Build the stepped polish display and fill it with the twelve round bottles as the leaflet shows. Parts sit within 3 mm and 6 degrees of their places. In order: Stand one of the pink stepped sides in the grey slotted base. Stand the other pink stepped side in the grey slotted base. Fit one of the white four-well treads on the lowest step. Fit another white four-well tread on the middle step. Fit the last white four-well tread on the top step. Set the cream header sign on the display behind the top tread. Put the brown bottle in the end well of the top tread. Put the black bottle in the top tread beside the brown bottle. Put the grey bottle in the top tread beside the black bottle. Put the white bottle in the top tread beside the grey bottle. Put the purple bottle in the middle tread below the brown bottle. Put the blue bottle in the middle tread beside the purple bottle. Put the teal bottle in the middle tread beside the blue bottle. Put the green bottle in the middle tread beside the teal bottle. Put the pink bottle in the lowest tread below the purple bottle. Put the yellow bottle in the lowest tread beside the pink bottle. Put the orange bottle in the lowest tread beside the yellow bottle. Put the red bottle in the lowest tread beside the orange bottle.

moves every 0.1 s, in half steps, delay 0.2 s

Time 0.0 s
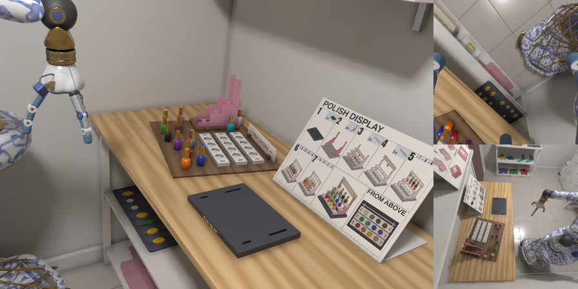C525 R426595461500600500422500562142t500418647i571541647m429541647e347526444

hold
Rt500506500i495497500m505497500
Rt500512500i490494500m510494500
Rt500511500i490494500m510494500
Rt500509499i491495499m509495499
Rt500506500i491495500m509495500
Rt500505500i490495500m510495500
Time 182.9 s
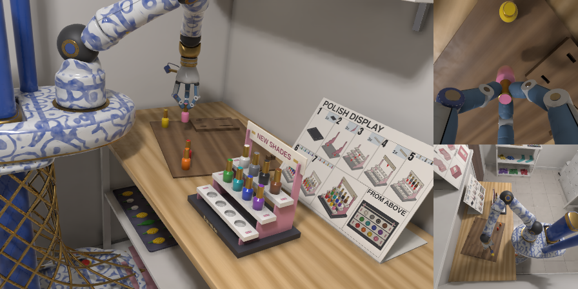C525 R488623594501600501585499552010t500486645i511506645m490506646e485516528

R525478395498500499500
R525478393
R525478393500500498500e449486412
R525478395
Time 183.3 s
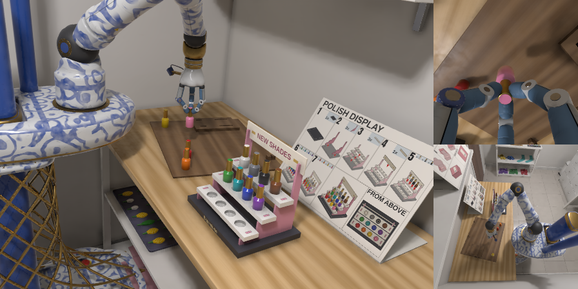C525 R494618567502600501585498552009t500487645i511507645m490506646e474508502

R525482393
R523486393
R523490393500502498500
R523494391
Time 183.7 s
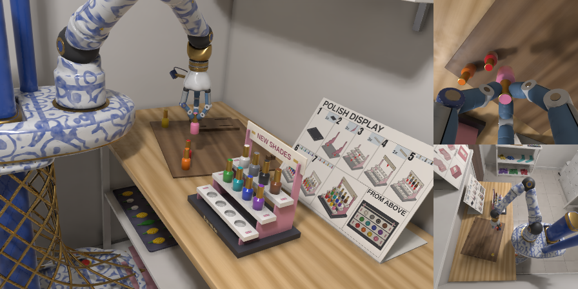C525 R498614547502600502585497552009t500487645i511507645m490506646e465507488

R523496391500500498500
R523496391
R523496391
R523498391500500498500
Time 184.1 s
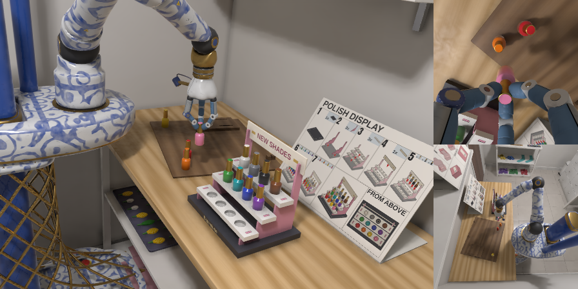C525 R503613523503600503586496552009t500487645i511507645m490506646e452508475

R523500391e458528457
R523500391
R524502391500500498500
R527504392
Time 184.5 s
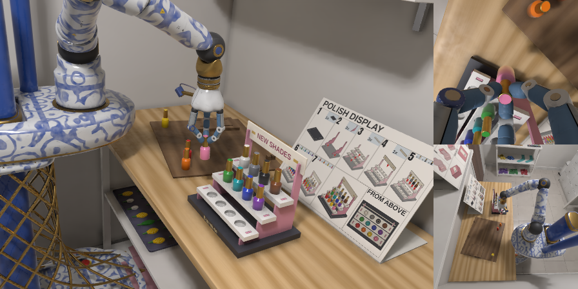C525 R508613499504600503586495552009t500487645i511507645m490506646e441513464

R532506395
R539508398
R547510400500500498500
R552512401
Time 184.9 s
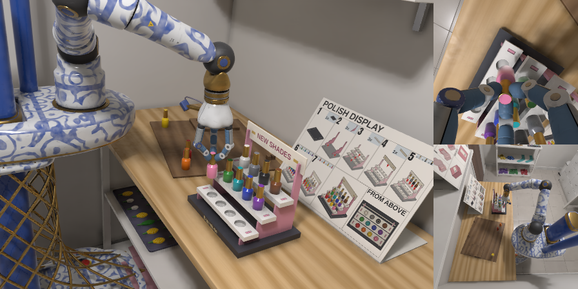C525 R514614475504600504585495552009t500487645i511507645m490506646e437520458

R555514408
R558518418
R551524438
R538532464
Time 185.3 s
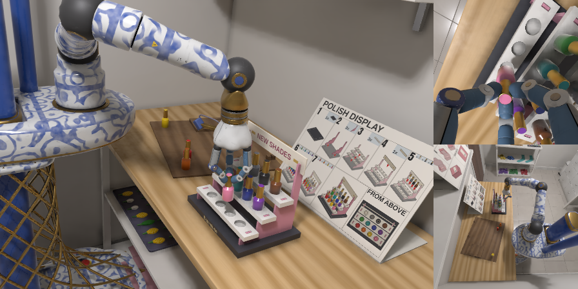C525 R526617452504600504585494552009t500487645i511507645m490506646e444533454

R525528485497500497500
R514514499
hold
hold
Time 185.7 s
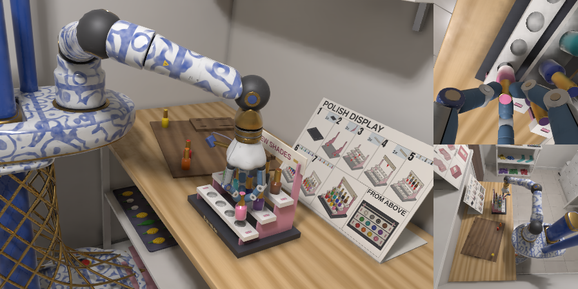C525 R531623447505600504585494552009t500487645i511507645m490506646e449539454

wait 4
Ri475484480m526483479
hold
hold
R500506500
R500514500
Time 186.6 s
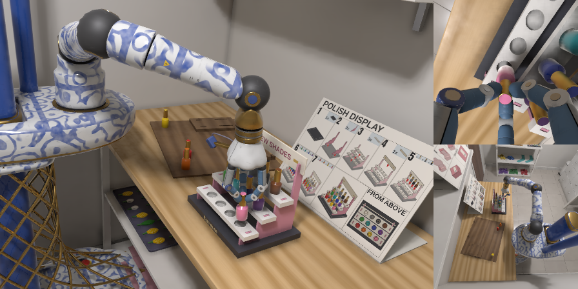C525 R531623447505600503585494552009t500486645i511506645m490506646e450539454

R500516500
R500514500
R498512500
R498510500
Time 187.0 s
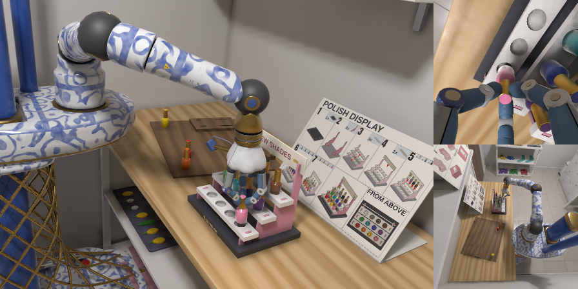C525 R531625447505600503585494552009t500486645i511506645m490506646e450540454

R500508500
R500508500
R500506500
hold
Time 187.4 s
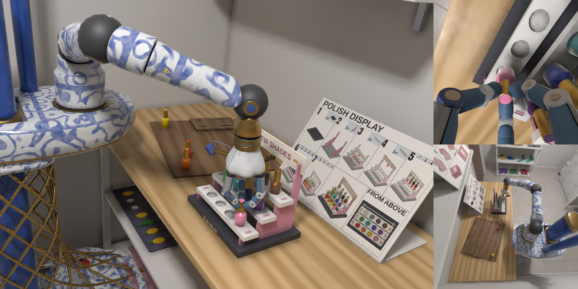C525 R531628447505600503585494552009t500486645i511506645m490506646e450541454

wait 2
Rt500512494i486491491m514490491
Rt500500501i499500500m501500500
Rt500499500i501500500m499500500
Rt500499500i501501500m499501500
Rt500499499i501501499m499501499
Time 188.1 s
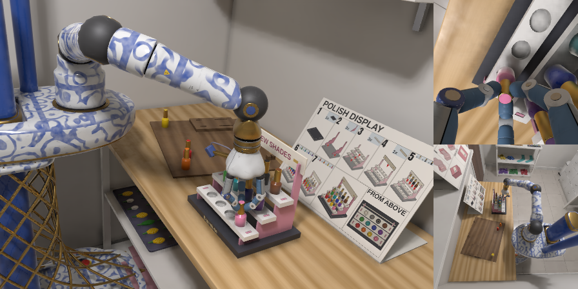C525 R531628447505600503585494552012t500485646i512507646m489507646e450542454

Rt500498499i502501499m498501499
Rt500497499i503501499m497501499
Ri502501500m497501500
Rt500498501i502501501m497502501
hold
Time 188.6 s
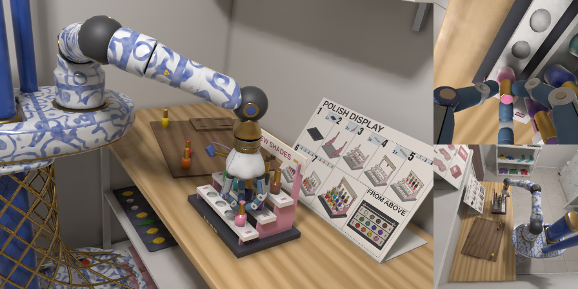C525 R531629447505600503585494552019t500482645i515509645m486509645e450542454

Ri502501501m498501501
Rt500499500
Rt500499500
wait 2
R500476498m499500500
R496452501
R487448514
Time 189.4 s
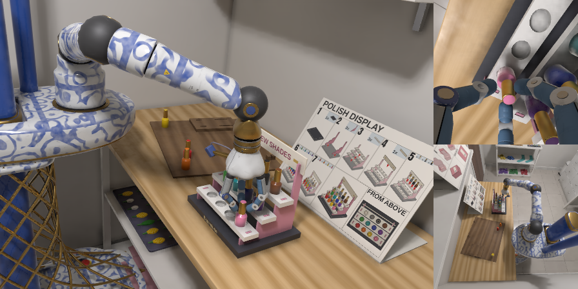C525 R531629447505600503585494552024t500479646i517510646m483510647e450542454

R477456531
R464464556500500502500
R456472581
R449482593
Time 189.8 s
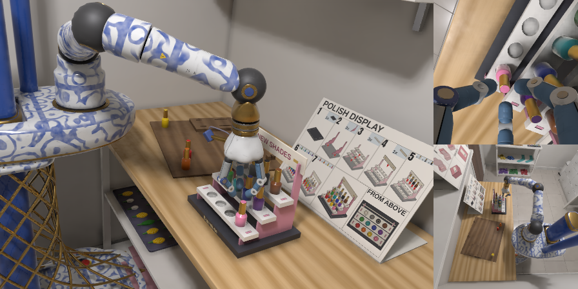C525 R528619450506600503585494552025t500479646i517510646m482510647e446535454

R448486599500500502500
R449490601
R451492603501500504500
R456496604e499470519
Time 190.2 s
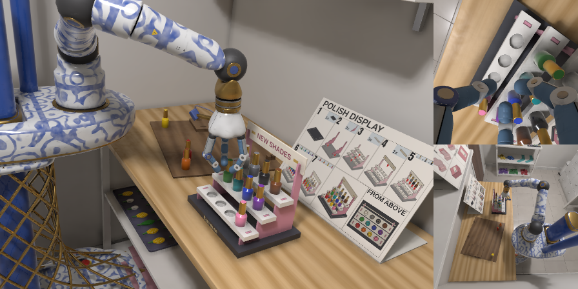C525 R519614469505600502585494552025t500479646i517510646m482510647e439523457

R460502605
R462506606500500502500
R465508608501500504500
R467508607
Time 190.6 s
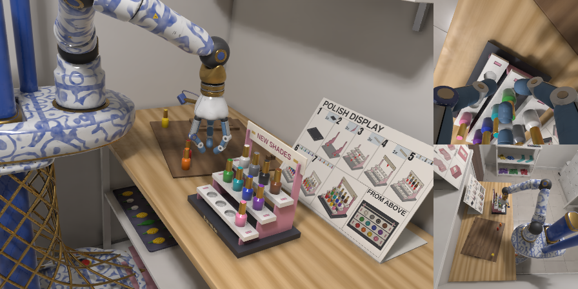C525 R509613491504600502586495552025t500479646i517510646m482510647e438515462

R467508607500500502500
R465510608e547486540
R465510608500500502500
R466512605
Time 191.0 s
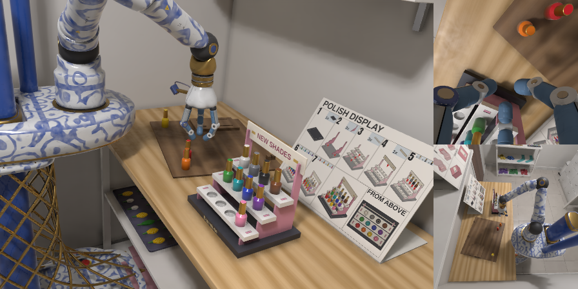C525 R501615517503600501586497551025t500479646i517510646m482510647e449508472

R466512605
R464510606500500502500
R462510604
R464512604
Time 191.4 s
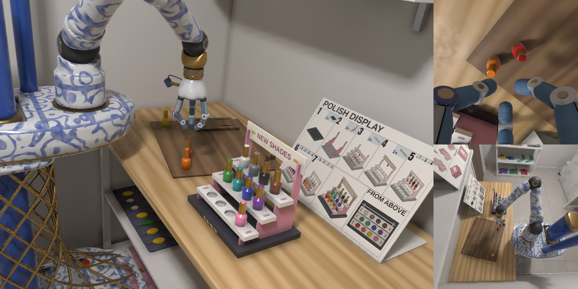C525 R494617538503600501586497551025t500479646i517510646m482510647e458506482

R464510604502500501500
R462510604501500504500e554516575
R462508604
R462508604
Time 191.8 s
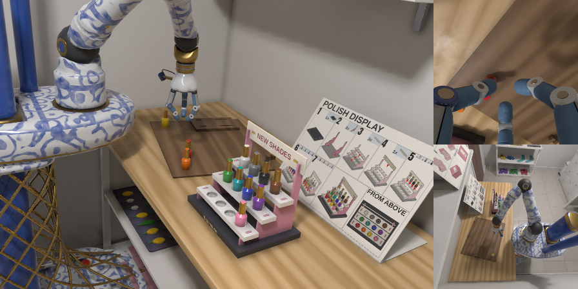C525 R486620561502600500586498551025t500479646i517510646m482510647e470506499

R461508602
R461508602
R461508602
R465512599
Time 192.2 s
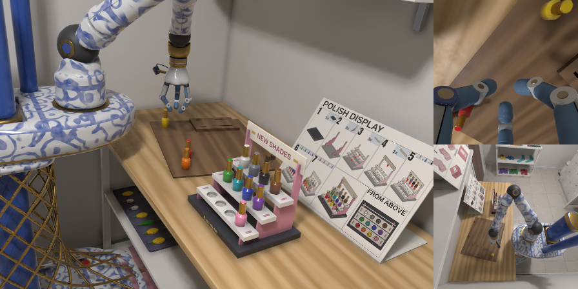C525 R478622583501600500586500551025t500479646i517510646m482510647e479509519

R467518591500500502500
R477526564
R486532536
R495522514
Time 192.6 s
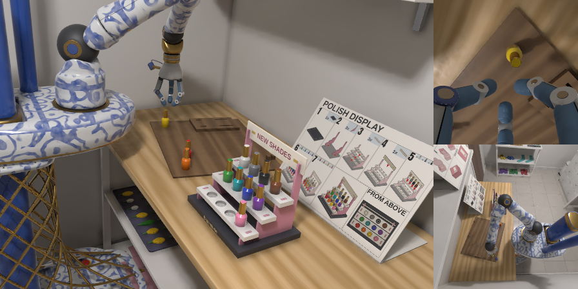C525 R470625607500600499586501551025t500479646i517510646m482510647e484517543

hold
hold
R500498500
R500500500
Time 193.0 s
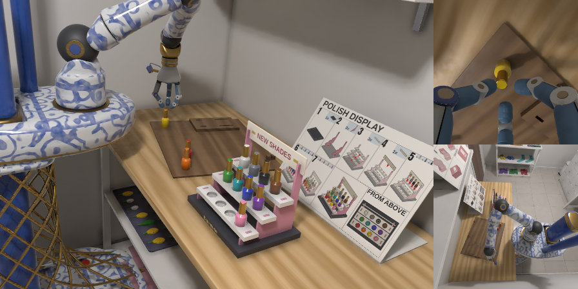C525 R469629610500600500586501551025t500479646i517510646m482510647e484519545

R495510497e508512498
R492518494e514522497
R495520495e514524499
R498520499e513524501
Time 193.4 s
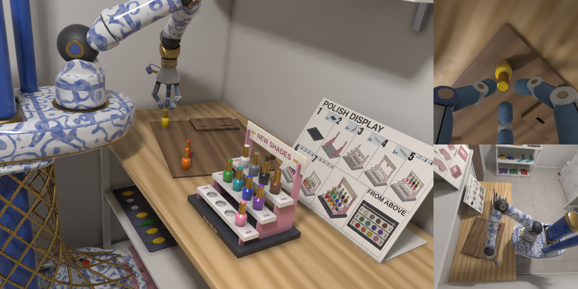C525 R468631609500600500586500551025t500479646i517510646m482510647e486522545

R500520500e509520504
R500520500
hold
R500502500
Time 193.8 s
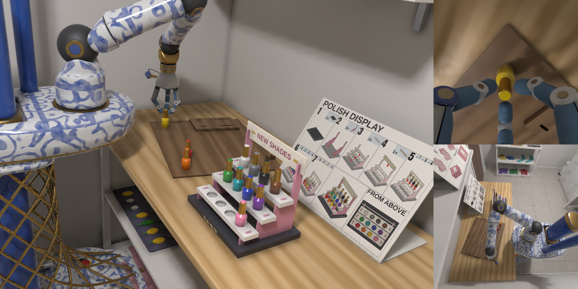C525 R468635609500600500586500551025t500479646i517510646m482510647e488525545

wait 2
R500500500t500502500i498499500m503499500
Rt500504500i497498500m505498500
Rt500504500i496498500
Rt500504500i496498500m505497500
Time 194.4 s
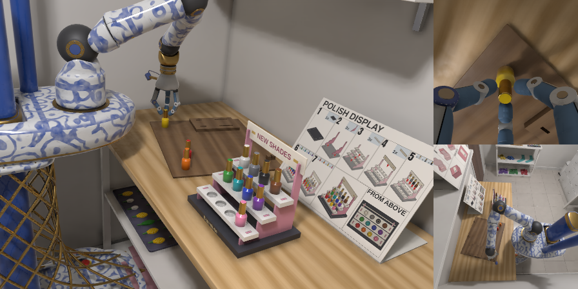C525 R468636609500600500586500551021t500481646i516509646m484509647e488526546

Rt500504500i496498500
Rt500504500
Rt500507496i490494494m511493493
Rt500514491i482489487m520488486
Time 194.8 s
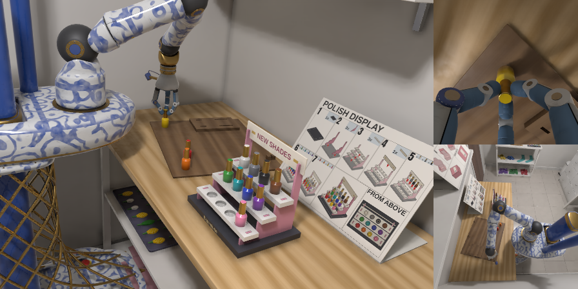C525 R468636609500600500586500551014t500485647i513508647m487508647e488526546

R500496498t500515491i480488486m521488485
R502478491i482490488m520489487
R507462480t500517491i479488486m522488485
R518458454t500517490i479488485m523487484
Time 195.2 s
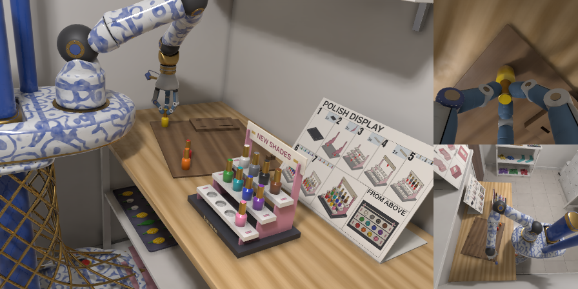C525 R468635609500600500586500551010t500486645i511506645m489506646e488526545

R526460430t500517491i480488486m522487485
R532464412500500498500t500519489i477487483m524486482
R536470405t500521487i474485480m527484478
R536472403t500524485i471484477m530483475
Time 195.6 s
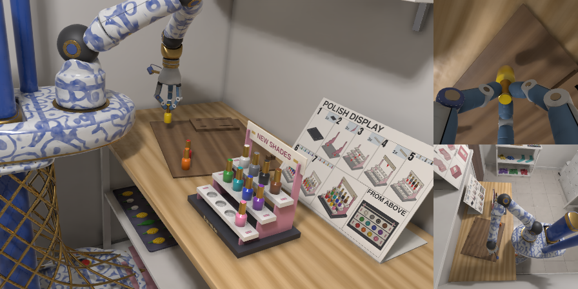C525 R472627597500600500586500551010t500486645i511506645m489506646e486519534

R535474401500500500500
R535474401i471483476m530482475
R536476403
R536476403500500498500
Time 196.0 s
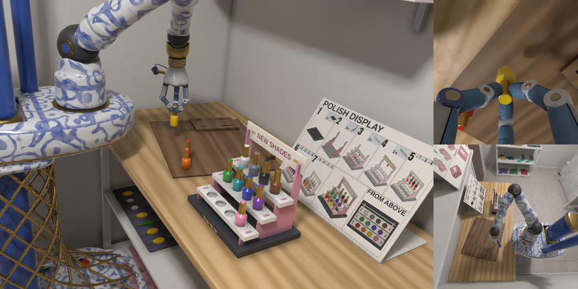C525 R480620576501600501586498551009t500487645i511507645m490507645e479511511

R536476403
R535480401e442500415
R535484401500500498500
R535490399
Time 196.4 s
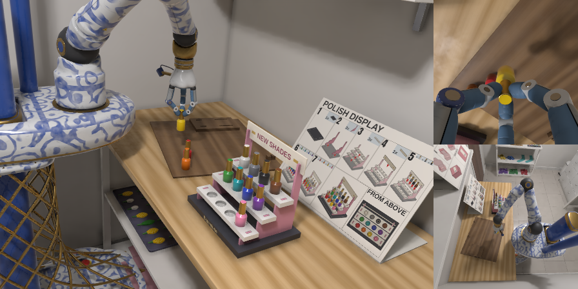C525 R487615554502600502586497551009t500487645i511506645m490506645e466507491

R533494399
R533498399500500498500
R535498399e448520447
R533498399
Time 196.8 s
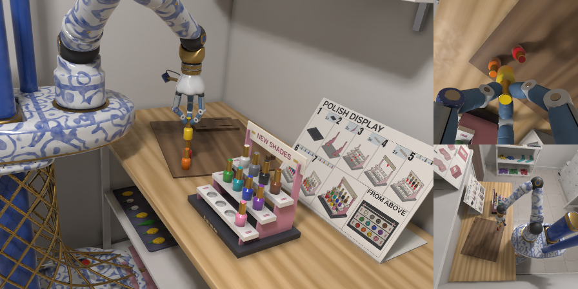C525 R494613532503600502586497552009t500487645i511506645m490506645e453509475

R535498399500500498500i472483477m529482475
R535498399
R532498397
R533500399500500498500
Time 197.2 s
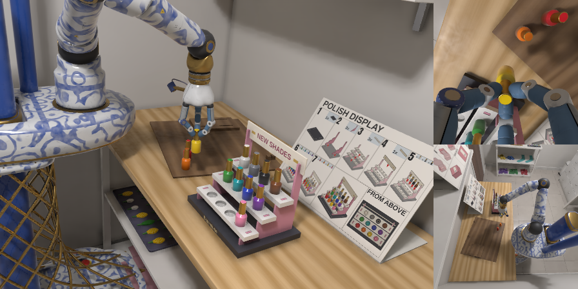C525 R502613509503600503585495552009t500487645i511506645m490506645e442514464

R537502398
R537504398e487534474
R539506402e496538476
R542510403500500498500
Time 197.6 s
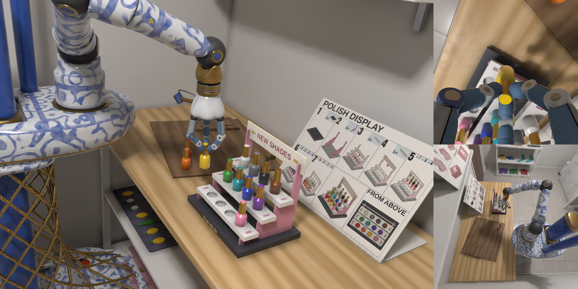C525 R509613487504600504585495552009t500487645i511506645m489506645e436519458

R547514406499500496500
R549518414
R548524426
R540532453
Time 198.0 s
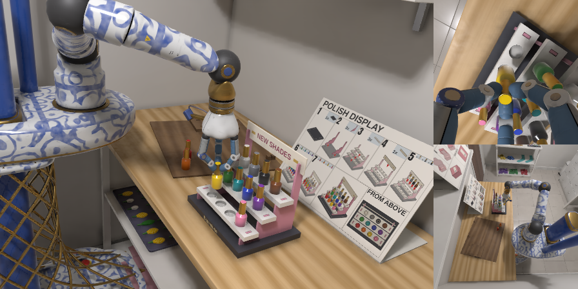C525 R517616466505600504585494552009t500487645i511506645m489506645e436528453

R530534478
R517522496
hold
hold
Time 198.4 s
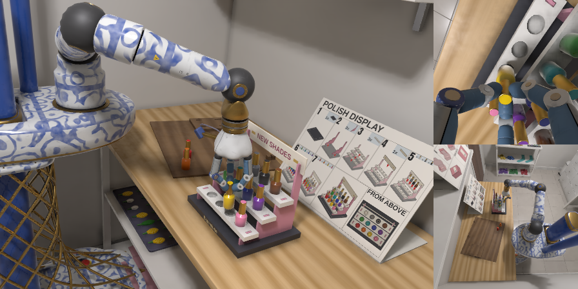C525 R524623457505600504585494552009t500487645i511506645m489506645e443536452

hold
R504508499
R506514499
R504516501
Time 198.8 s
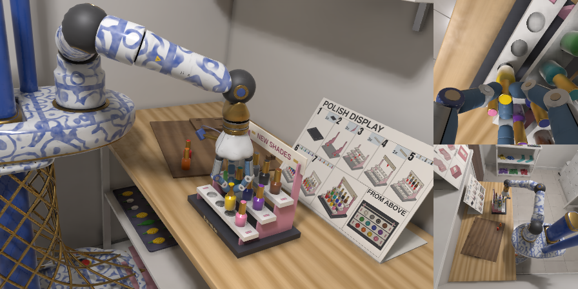C525 R525623457505600503585494552009t500487645i511506645m489506645e443537452

R502512501
R500510500
R500510500e505496503
R500510500e508490506
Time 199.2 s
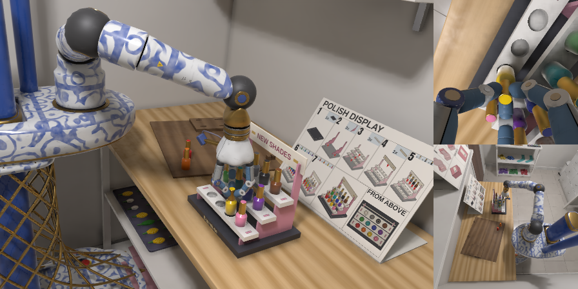C525 R525627457505600503585494552009t500487645i511506645m489506645e445539452

R500508500e508490506
R500506500
hold
hold
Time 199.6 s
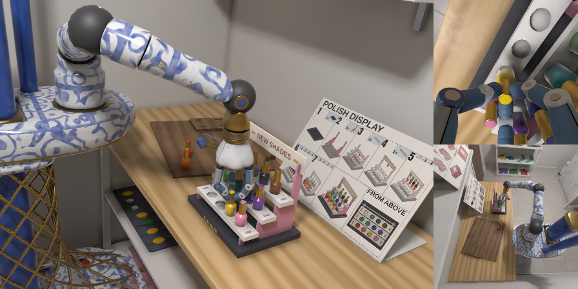C525 R525629457505600503585494552009t500487645i511506645m489506645e446537453

Rt500518489i478486484m523486483
Rt500506497i492495496m509495496
Rt500499500i500501500m499500500
Rt500499500i501501500m499501500
Rt500499500i501501500m499501500
Rt500498499i501500499m499501499
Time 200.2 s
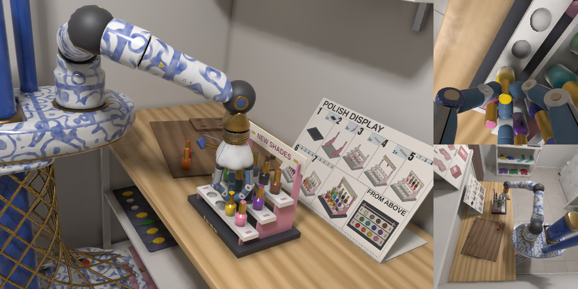C525 R525629457505600503585494552013t500485645i512507646m488507646e446537453

Rt500497499i502501499m498501499
Rt500498500i502501500
Rt500500501
Rt500501500
